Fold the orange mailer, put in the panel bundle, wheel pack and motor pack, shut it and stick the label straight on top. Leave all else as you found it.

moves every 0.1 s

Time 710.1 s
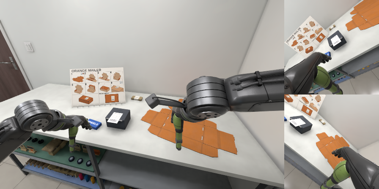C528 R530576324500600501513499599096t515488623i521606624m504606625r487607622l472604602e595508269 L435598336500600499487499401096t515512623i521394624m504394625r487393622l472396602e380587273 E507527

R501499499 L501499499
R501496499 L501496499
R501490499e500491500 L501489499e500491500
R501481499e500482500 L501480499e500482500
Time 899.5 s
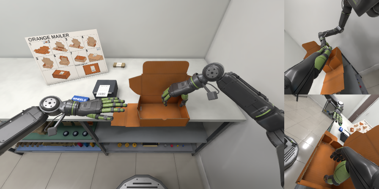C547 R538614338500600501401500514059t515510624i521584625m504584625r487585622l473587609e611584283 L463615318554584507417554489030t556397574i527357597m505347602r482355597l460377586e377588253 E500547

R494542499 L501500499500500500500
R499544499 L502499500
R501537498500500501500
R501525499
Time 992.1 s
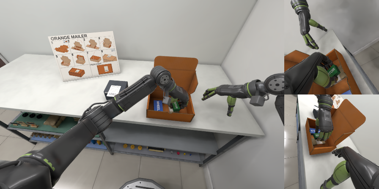C546 R586606334500600500438500578096t515486622i521607624m504608624r487608621l472605601e617595254 L542620342500600509400500501027t516476624i521433625m504434624r488436622l472437609e456596307 E507546

L498521501
L499509500
L499502499
hold
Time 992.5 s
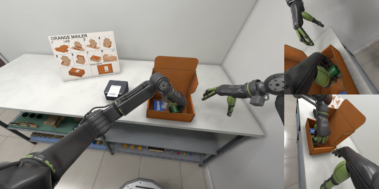C546 R586606334500600500438500578096t515486622i521607624m504608624r487608621l472605601e617595254 L542627342500600509400500501027t516476624i521433625m504434624r488436622l472437609e456599305 E507546

hold
hold
hold
L498498500
L497498500
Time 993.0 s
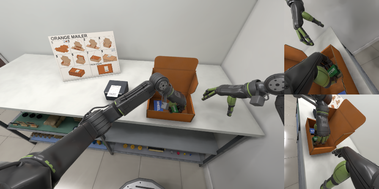C546 R587606334500600500438500578096t515486622i521607624m504608624r487608621l472605601e617595254 L542626342500600509400500501027t516476624i521433625m504434624r488436622l472437609e456599305 E507546

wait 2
L499499499
hold
R495496498500501500500t500512502i500487502m500489501r500488501l500492504 Lt499496500i500502500m500501500r500501500
R487491497501503500500 L499499499t500501500i500501500m500501500r500501500
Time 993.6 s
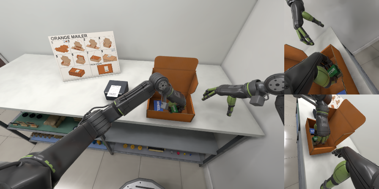C546 R586606334500600500439500579096t515490623i521603625m504605625r487605621l472603603e617595254 L542626342500600509400500501028t515476624i521433625m504434625r488436622l472437609e456599305 E507546

R481487497502504501500i500490500m500488501r500488500l500495503 Lt500502500i500498500m500498500r500498500l500498500
R480486497502504501500t500505500m500489500r500491500 Lt500503500i500495500m500496500r500495500l500495500
R480486497502504501500t500505500i500496500m500495500r500495500l500499501 L495488498t500509500i500489500m500488500r500486500l501487500
R480486497502504501500t500505500i500496500m500496500r500497500l500492503 L490468497t500520500i500479500m500478501r500478500l497473499
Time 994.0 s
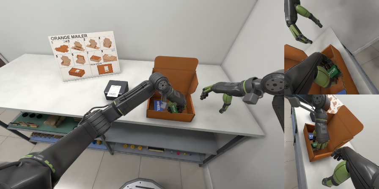C546 R578600333498600503444497583075t515501624i521592625m504590625r487591622l472598606e616595256 L541625342500600509400500501039t515481625i521427626m504429625r488429622l472431610e455598306 E507546

R480486497502504500500t500501500i500498500m500499500l500494503 L481459495t500526500i500471500m500471501r500469500l497469495
R480486496502505500500t500510501i500494501m500496500l500495502 L470464492t500525497i500476498m500475500r500476500l500479494
R480486496502505501500t500501500i500499500m500499500r500499500 L459475491i500485497m500482499r500485498l503488494
R480487497501504501500t500509500i500495500m500498500 L452487490r500491498l502492496
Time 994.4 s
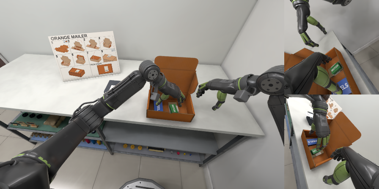C546 R570595332498600506450494586065t516507625i521587626m504588625r487590622l472591609e615595260 L529610339501600509400500501096t516511623i521398625m503396626r488398622l471399604e446596308 E507546

R480487497501504501500t499498499i500502499m500501500 L448495491r500494499
R480486497502504501500i500502500 L446497494
R480486497502504501500 L447498499t501501500
R481486497502504500500t500498500 L448500503498500500500t500501501
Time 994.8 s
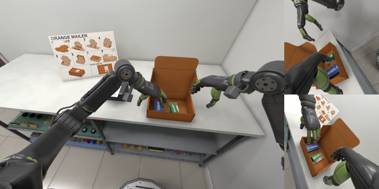C546 R562589331497600509455491589067t515506624i521588625m504588625r487589622l472591609e612594265 L507608337501600509400500501096t516513622i521396625m503392625r487392621l472395602e427598304 E507546

R481487497502504500500 L455500506496497500500
R481487497501505501500 L465499507493494500500
R481487496501504501500 L475498508490492499500
R481486496502504501500 L480498508488491498500
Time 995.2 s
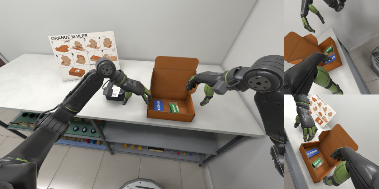C546 R554585331496599511461489591068t515505624i521588625m504588625r487589622l472591609e608592272 L492608339501600502400501495096t515514622i521396625m503392625r487392621l472395602e417598300 E507546

R481487497502504501500e494489515 L484499507488489498500
R481487497502504501500e498482514 L486499507487488498500
R481486496502505501500e499480514 L487499509487488497500
R481486496502505501500e498480515 L489499510487489497500
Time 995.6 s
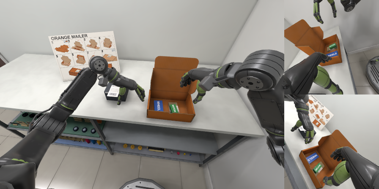C546 R545579329496599515468485594068t515505624i521588625m504588625r487589622l472591609e607586279 L485608343507598481403503476096t516513623i521396625m503392625r487392621l472395602e415597299 E507546

R481487497502504501500e498479514 L492500510487489496500
R482487497502504500500e495479515 L495500511488489495500
R483488498502504500500e495479514 L497500513488488495500
R485490500502503501500e496480511 L499501514488488494500
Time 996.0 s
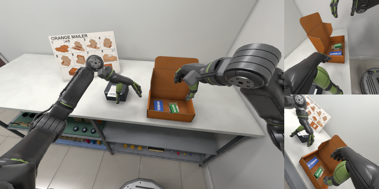C546 R537573329497598518475482595068t515505624i521588625m504588625r487589622l472591609e605577285 L483608347519592464409503459096t515513623i521396625m503392625r487392621l472395602e416597300 E507546

R486490502502503501500e496481510 L502502515489489493500
R487490502502503501500e496480509 L505503516489489493500
R489492504502503501500e497482507 L507503517489488493500
R493495508502502501500e498488504 L506503517490488492500
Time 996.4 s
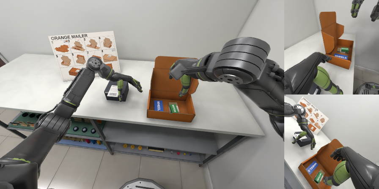C546 R531570331496598521479479595068t515505624i521588625m504588625r487589622l472591609e603568289 L485609355536581454418503443096t515513623i521396625m503392625r487392621l472395602e419598301 E507546

R496496512502501501500e499493502 L506503516490488492500
R497497514503501501500e498499502 L506503516490488492500
R498498515503501501500 L508504516490488492500
R500500515503500501500 L509505515490489493500
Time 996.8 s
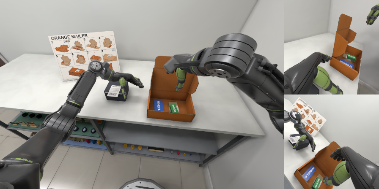C546 R530568337495597524481475595068t515505624i521588625m504588625r487589622l472591609e602566290 L488610362554568450430503428096t515513623i521395625m503392625r487392621l472395601e423600301 E507546

R501500516503500501500 L515507512492491494500
R502501518503500500500 L523510509495493496500
R502501519503500500500 L533515505497496498500
R502501519503500501500 L540518501
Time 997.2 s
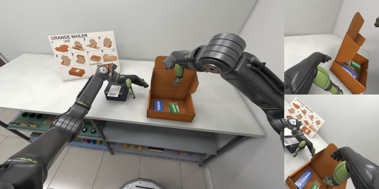C546 R530569346495596528481471594068t515505624i521588625m504588625r487589622l472591609e602568290 L498615367564559450438500421096t515513623i521395625m503392625r487392621l472395601e431602302 E507546

R502501514 L534515499500500500500
L516507499
R500499500501500500500
hold
